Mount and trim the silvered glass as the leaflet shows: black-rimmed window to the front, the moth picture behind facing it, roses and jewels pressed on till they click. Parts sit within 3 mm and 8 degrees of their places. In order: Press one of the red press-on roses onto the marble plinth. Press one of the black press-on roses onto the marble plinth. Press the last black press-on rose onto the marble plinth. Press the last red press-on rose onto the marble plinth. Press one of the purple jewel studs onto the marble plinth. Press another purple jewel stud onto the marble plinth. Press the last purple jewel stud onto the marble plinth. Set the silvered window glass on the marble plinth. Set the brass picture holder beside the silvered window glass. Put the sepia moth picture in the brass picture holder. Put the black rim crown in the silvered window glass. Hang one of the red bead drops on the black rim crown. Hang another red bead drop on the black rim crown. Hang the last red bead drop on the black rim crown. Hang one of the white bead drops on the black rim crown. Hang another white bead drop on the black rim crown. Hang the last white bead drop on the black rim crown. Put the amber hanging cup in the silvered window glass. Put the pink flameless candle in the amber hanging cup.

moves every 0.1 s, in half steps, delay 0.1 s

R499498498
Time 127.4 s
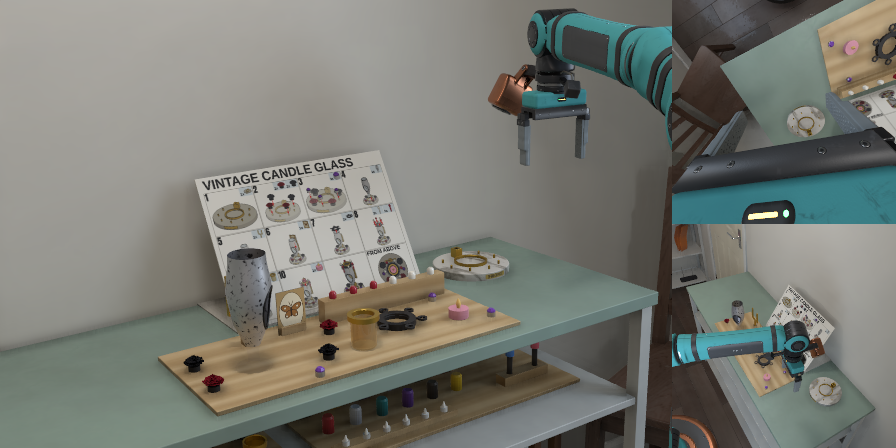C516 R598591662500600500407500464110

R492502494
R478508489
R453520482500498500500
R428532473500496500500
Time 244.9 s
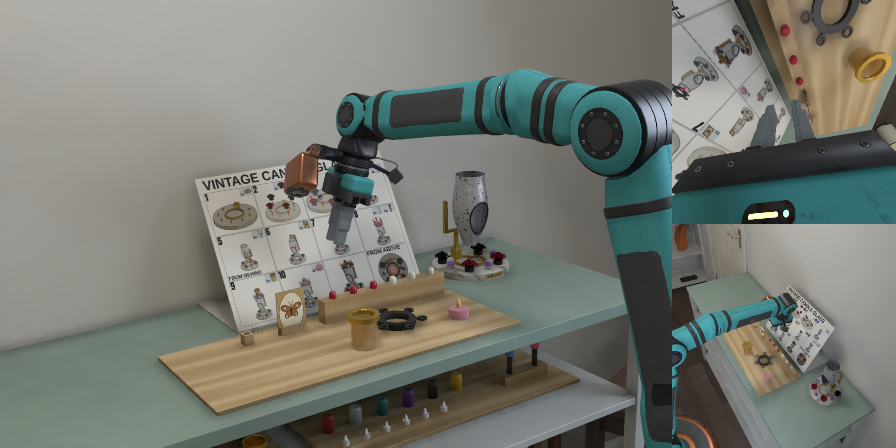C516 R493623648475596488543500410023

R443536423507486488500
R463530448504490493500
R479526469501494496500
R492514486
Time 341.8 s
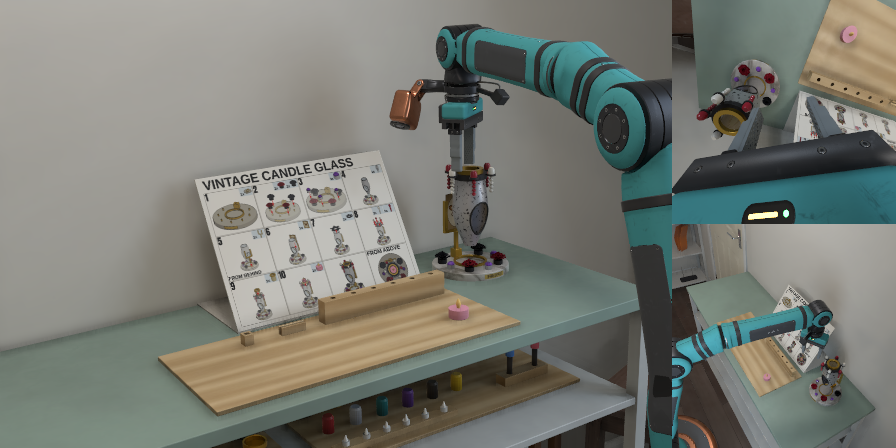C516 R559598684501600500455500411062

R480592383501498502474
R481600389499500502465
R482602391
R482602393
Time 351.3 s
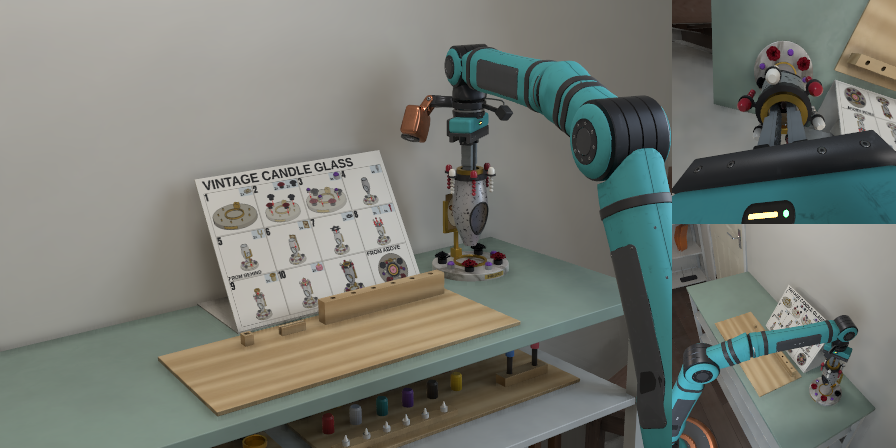C516 R566607713500600500453500412010

R510418493
R519412486
R535424478
R548442470500500500540
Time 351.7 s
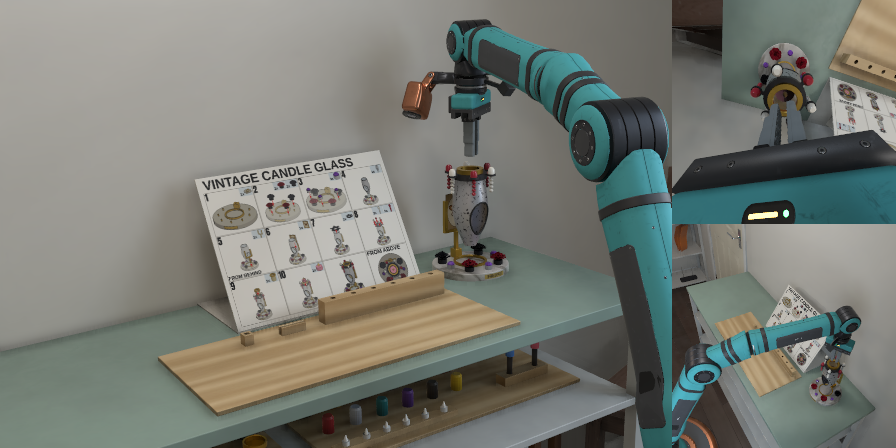C516 R568594712500600500453500412010

R546464472500500500540
R536476480500500500540
R518488489500500500535
R507494494
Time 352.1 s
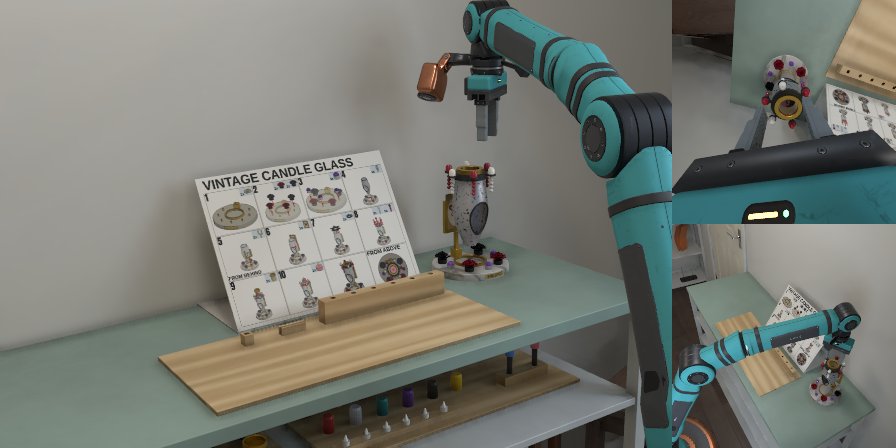C516 R575586708500600500453500412055

hold
hold
hold
hold
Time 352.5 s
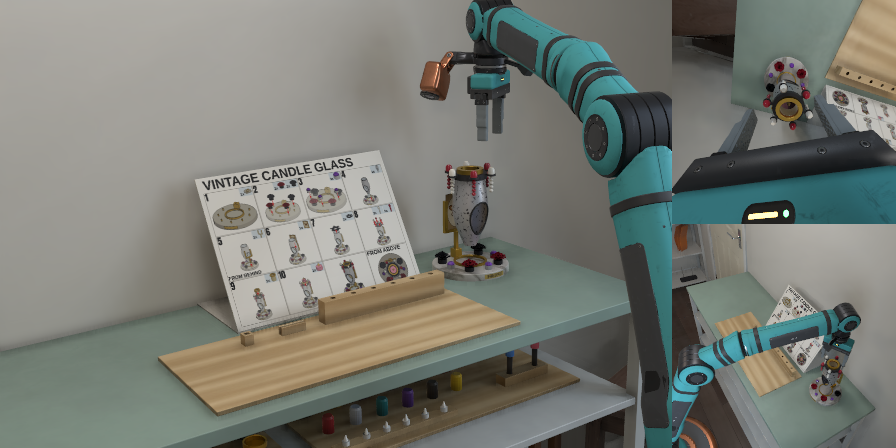C516 R576586707500600500453500412080

hold
hold
hold
hold
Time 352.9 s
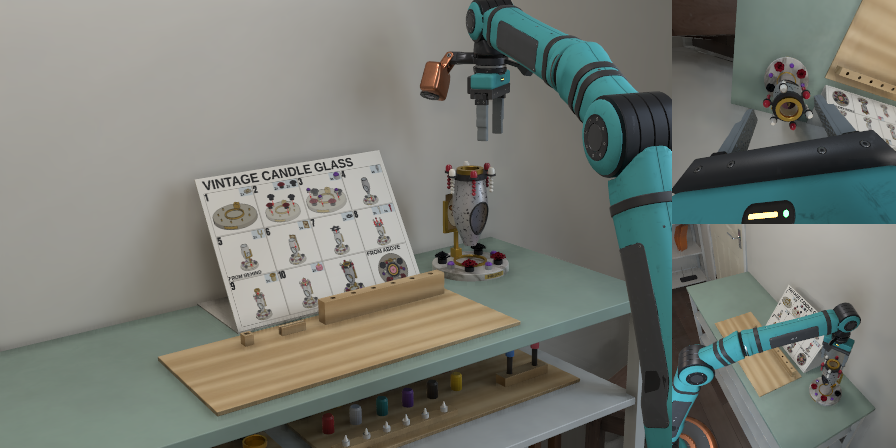C516 R576586707500600500453500412080

hold
hold
hold
hold
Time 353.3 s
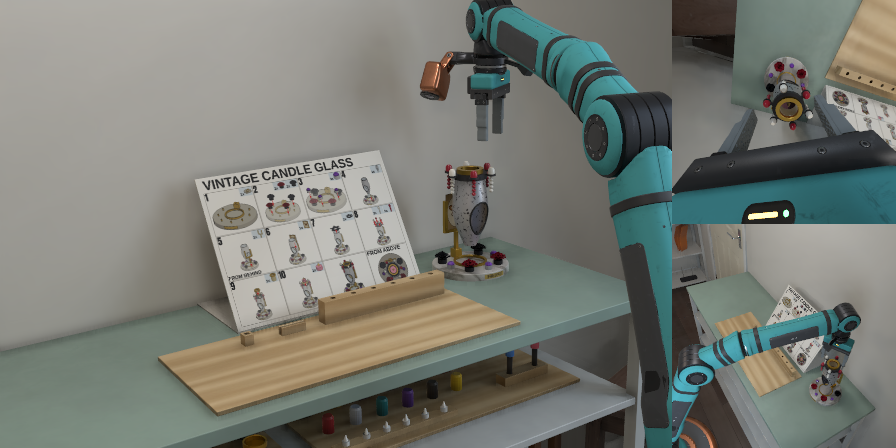C516 R576586707500600500453500412080

done
